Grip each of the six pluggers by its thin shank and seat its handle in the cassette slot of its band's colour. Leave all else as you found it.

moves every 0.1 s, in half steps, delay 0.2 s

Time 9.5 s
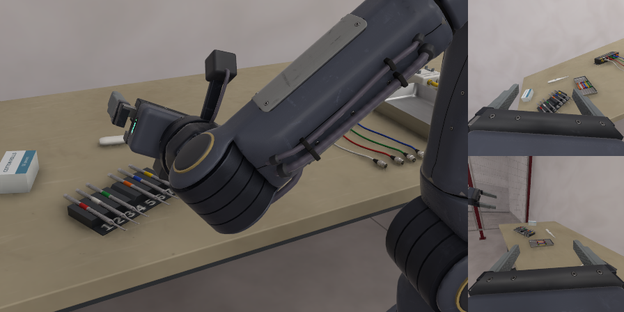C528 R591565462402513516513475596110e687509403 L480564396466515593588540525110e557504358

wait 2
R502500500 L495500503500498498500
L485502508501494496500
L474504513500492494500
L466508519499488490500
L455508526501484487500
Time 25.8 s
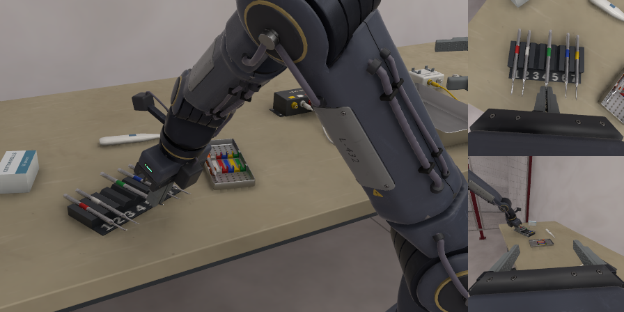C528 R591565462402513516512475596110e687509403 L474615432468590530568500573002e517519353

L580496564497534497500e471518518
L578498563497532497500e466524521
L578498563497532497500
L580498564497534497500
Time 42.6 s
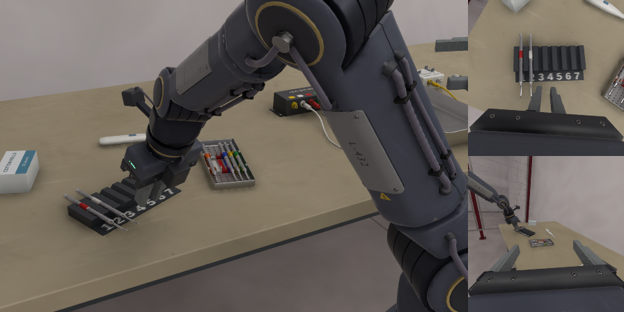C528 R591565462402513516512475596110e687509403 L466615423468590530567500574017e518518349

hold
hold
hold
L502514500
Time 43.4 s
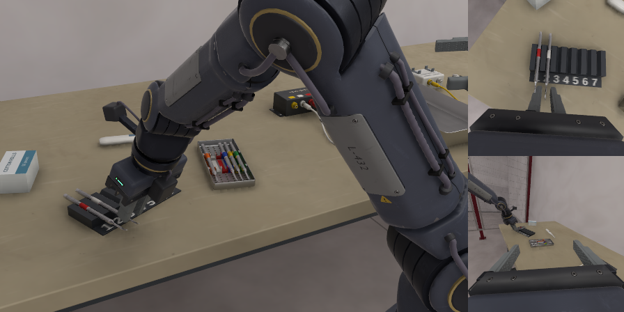C528 R591565462402513516512475596110e687509403 L463620420465589528562500578017e515520350

hold
hold
L502498500500502500484
hold
L502500500
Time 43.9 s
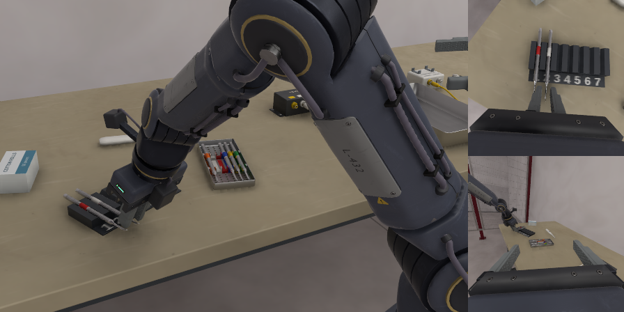C528 R591565462402513516513475596110e687509403 L463621420465589528562500578017e514521350

hold
hold
hold
hold
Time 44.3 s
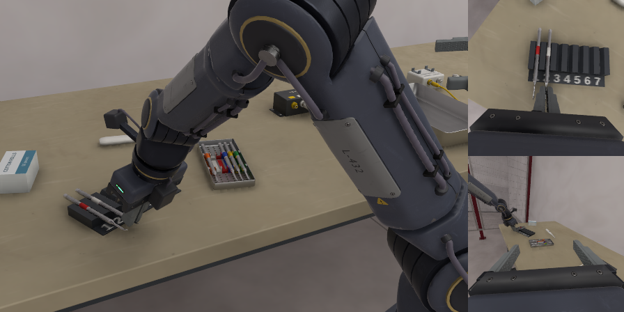C528 R591565462402513516512475596110e687509403 L463621420465589528563500578002e514521350

hold
L502484500
L504472501
L516466514500510500500
L531470531498522499500
L550478551498530499500
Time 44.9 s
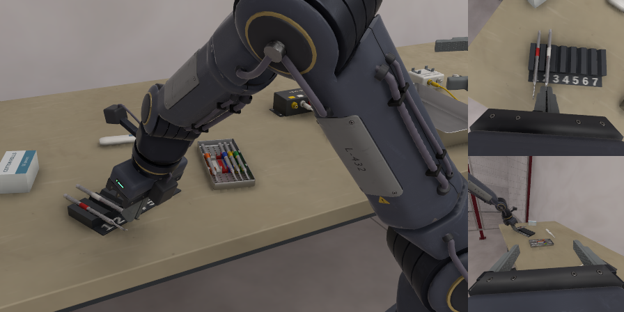C528 R591565462402513516512475596110e687509403 L463617421465590528563500578001e517519349

L564488566498532499500
L573494574498534499500
L573496576498534499500
L573498576498532499500
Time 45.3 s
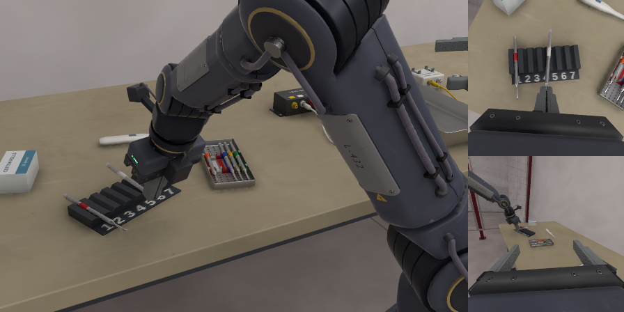C528 R591565462402513516513475596110e687509403 L474614432473590533578501563001e514520351

L573500574498532499500
L570504573498532499500
L569508569500532498500
L558512557499530496500
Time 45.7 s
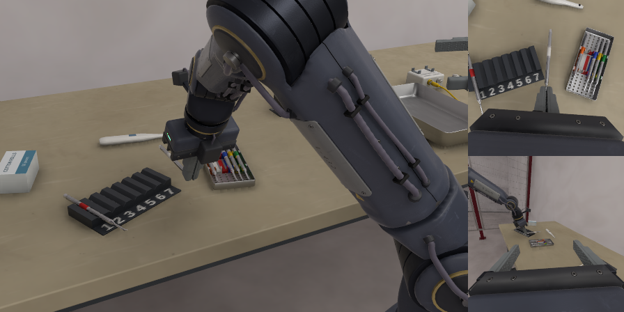C528 R591565462402513516513475596110e687509403 L488614448482591536591501542001e507526359

L540512537498524499500e468534529
L524508521500516498500e479524516
R501498498 Le493508504
hold
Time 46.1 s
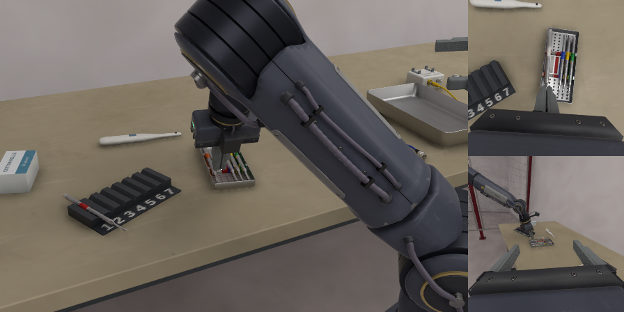C528 R591565462402513516513475596110e687509403 L499617459491592537597500524001e501532365

hold
L501510498
L502518500
L502520500
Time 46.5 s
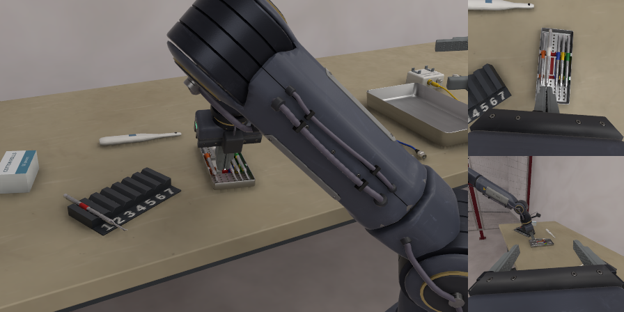C528 R591565462402513516513475596110e687509403 L499617459492592538597499522001e500532365

L500514498500500502510
L500506498500500502507
L502502500
hold
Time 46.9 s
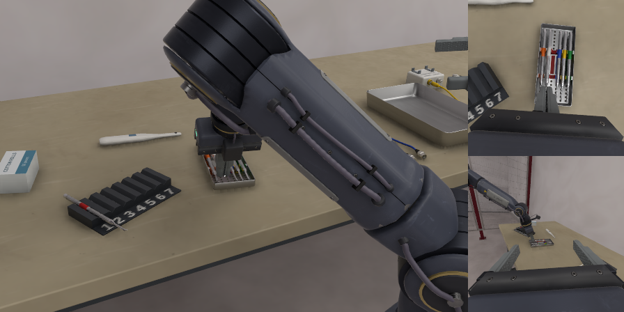C528 R591565462402513516512475596110e687509403 L499621459491592538597500522001e500533367

hold
hold
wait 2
L501482498
L499470496500498500510
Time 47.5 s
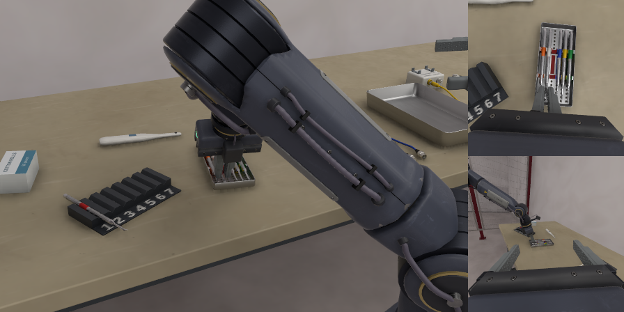C528 R591565462402513516512475596110e687509403 L499621460491592538597500522007e499533367

L485466481500488500500
L466474463502478501500
L445482440502470501500
L431490423502468501500
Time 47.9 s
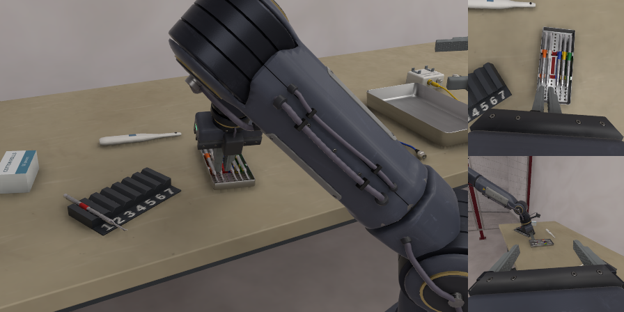C528 R591565462402513516512475596110e687509403 L497616457489592537596500528007e503529363

L423494416502468501500
L423496416502470501500
L423498416502470501500
L420498413503468503500
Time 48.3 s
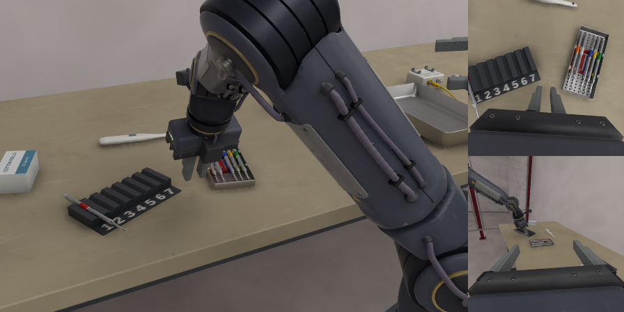C528 R591565462402513516512475596110e687509403 L482614442480591536587500549017e511523353

L422500413503468503500
L425502416503468503500
L439502431502470501500
L456500449502474501500
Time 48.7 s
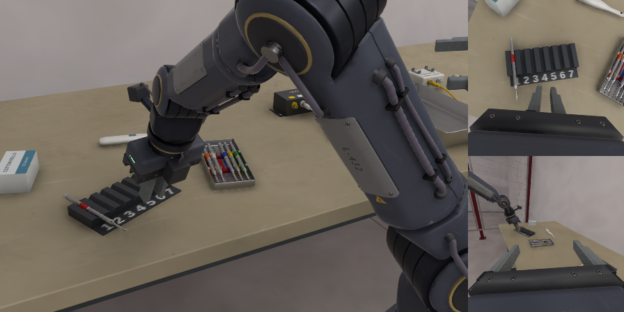C528 R591565462402513516512475596110e687509403 L466614424471590532574500567017e517519348

L479500474500486502500
hold
L502498500
hold
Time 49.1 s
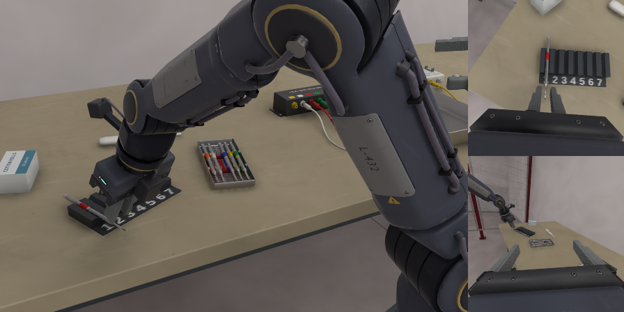C528 R591565462402513516512475596110e687509403 L458615415465589529564500577017e518518347

L502500500500498500500
L502514501
L502528501500498500500e479516499
L502528501
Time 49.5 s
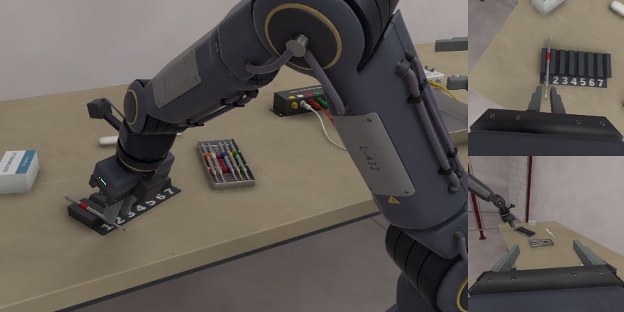C528 R591565462402513516512475596110e687509403 L458616415465589528563500578017e518519348

L502520500
hold
hold
hold
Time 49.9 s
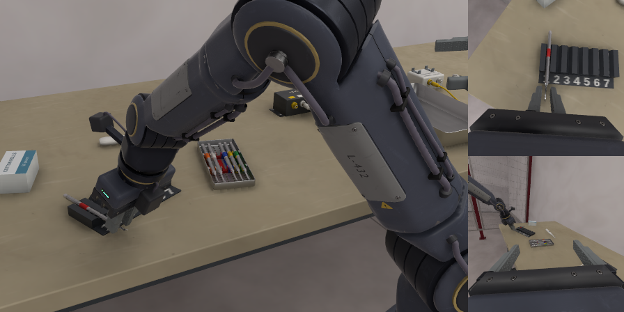C528 R591565462402513516512475596110e687510403 L458621416465589528563500578017e515521348

L501498498500500500484
L501500498
hold
L502500500
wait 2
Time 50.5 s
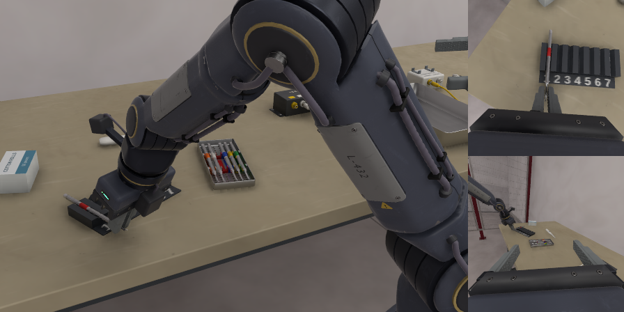C528 R591565462402513516512475596110e687509403 L458621416465589528563500578002e515521348

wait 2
L502486500
L505472503500502500500
L517464516500512500500
L536468534498522500500
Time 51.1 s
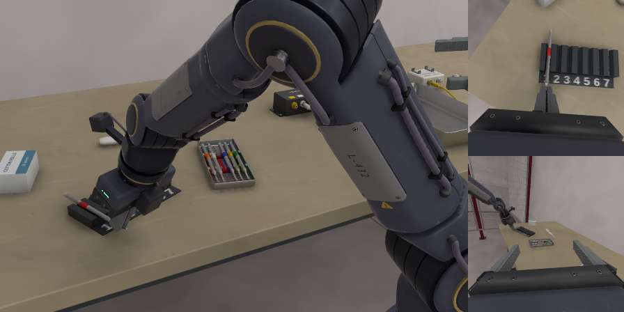C528 R591565462402513516512475596110e687510403 L459618416465589528563500578001e516520347

L558478557498530499500
L573488576498532499500
L579494583498532499500
L581496583498532499500
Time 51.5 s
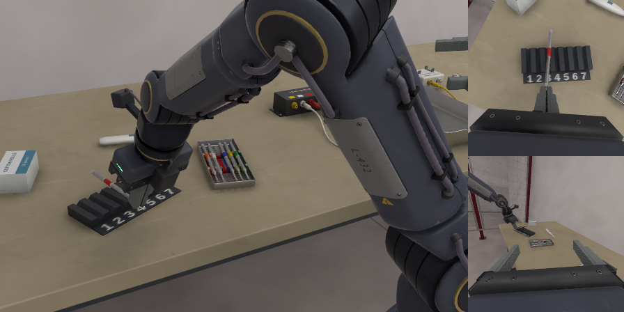C528 R591565462402513516513475596110e687510403 L469614427472590533577501564001e516520349

L583498584498532499500
L581500584500532498500
L581504583499532496500
L578508577497532497500
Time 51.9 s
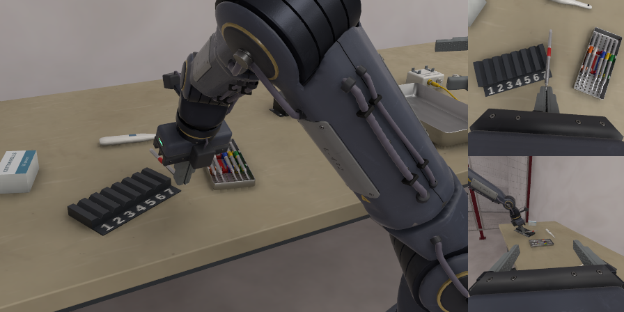C528 R591565462402513516513475596110e687510403 L486614445481591537589501545001e510524355

L566512564498530499500e459538548
L547512546500526500500
L526508522500516500500
hold
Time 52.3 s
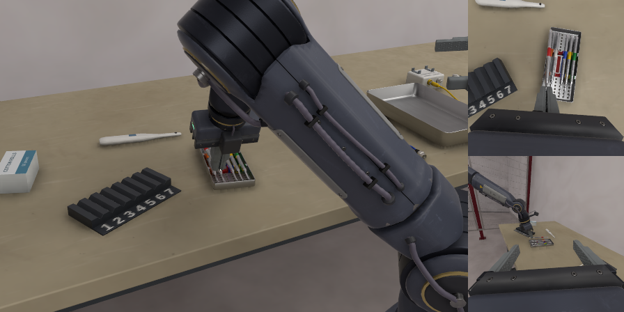C528 R591565462402513516513475596110e687509403 L499616459490592538597500525001e501531365

hold
hold
hold
hold
L500498498
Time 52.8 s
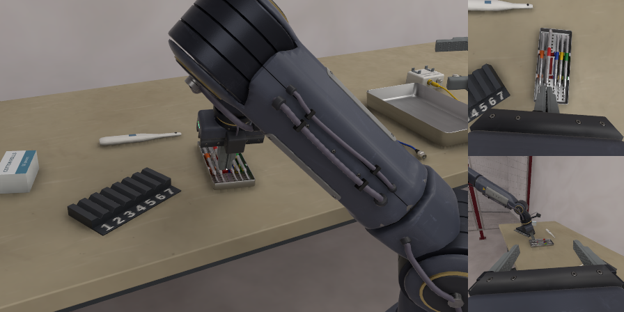C528 R591565462402513516513475596110e687509403 L500617460491592538597500522001e501532366

hold
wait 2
L509502502
L515508502
L515514500
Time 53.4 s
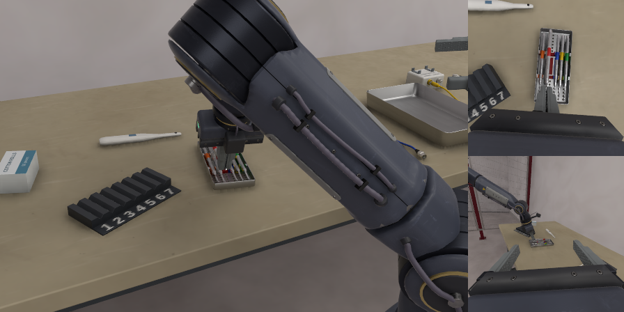C528 R591565462402513516512475596110e687509403 L500617460491592538597500523001e501532366

L508516500
L502512500
L500508498500500500510
L501504498500500500507
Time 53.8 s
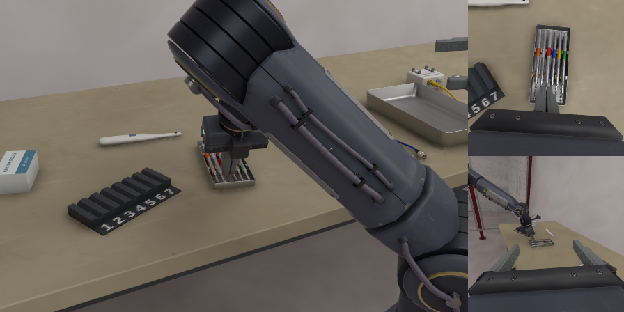C528 R591565462402513516512475596110e687509403 L502620460491592538597500523001e500532367

L501502498
hold
hold
hold
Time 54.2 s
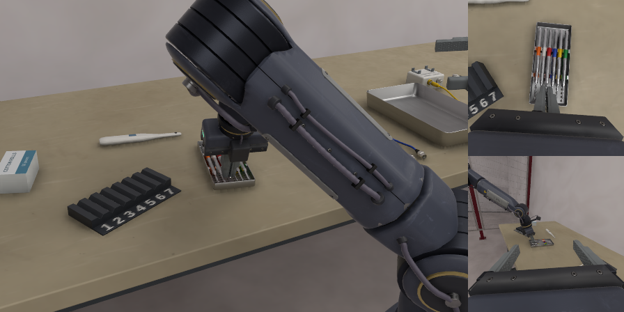C528 R591565462402513516513475596110e687509403 L502621460491592538597500523007e500533368

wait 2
L502484500
L501468498502500500540
L502456493504500499540
L504452484504500501540
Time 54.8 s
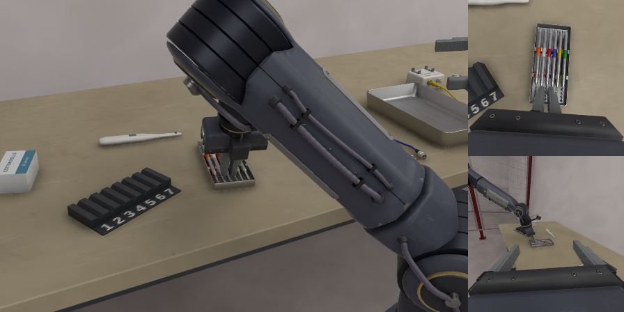C528 R591565462402513516512475596110e687509403 L502618460491592538597500523007e501532366

L508434475505500503540
L509422469505500503540
L507428471504500501540
L505448480504500501540
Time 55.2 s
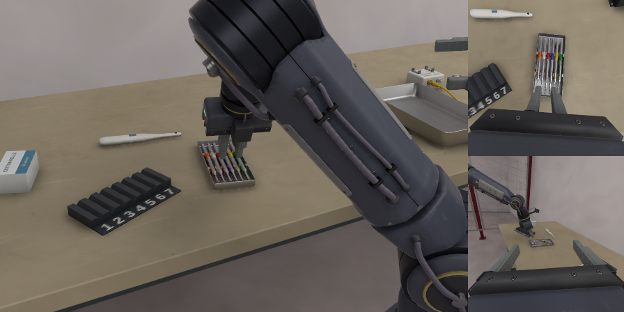C528 R591565462402513516512475596110e687509403 L503605456490590542597500523034e509524358

L504474491504500499540
L501490496502500500540
L500498498500500500533
hold
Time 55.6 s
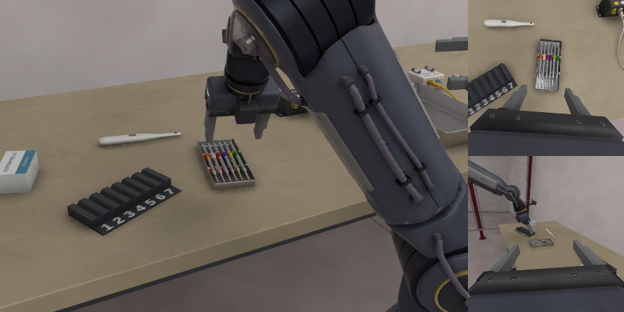C528 R591565462402513516512475596110e687509403 L503598453490589544597500523091e515520354

hold
hold
hold
hold
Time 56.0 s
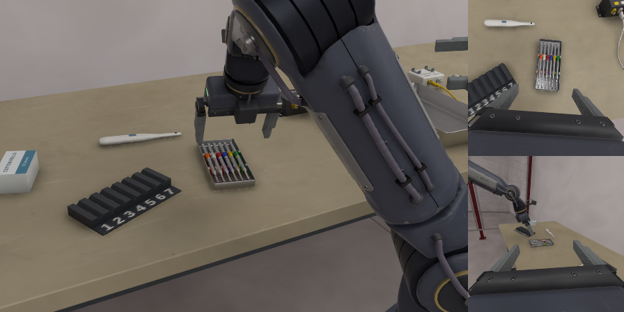C528 R591565462402513516512475596110e687509403 L503598453490589544597500523110e515520354

hold
hold
hold
hold
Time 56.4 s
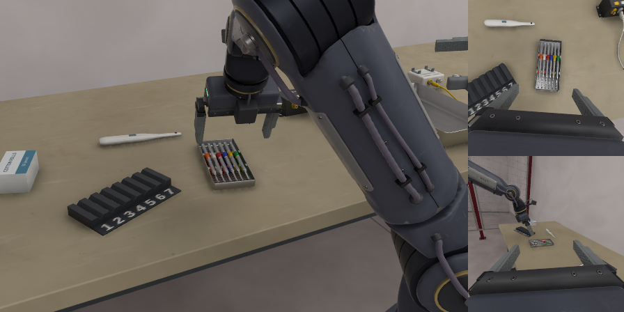C528 R591565462402513516512475596110e687509403 L503598453490589544597500523110e514520354

hold
hold
hold
hold
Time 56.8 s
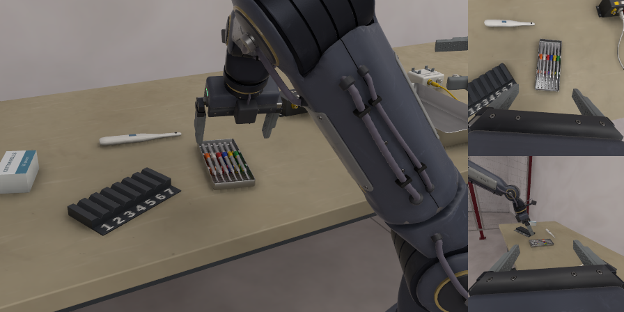C528 R591565462402513516512475596110e687509403 L503598453490589544597500523110e514520354

done
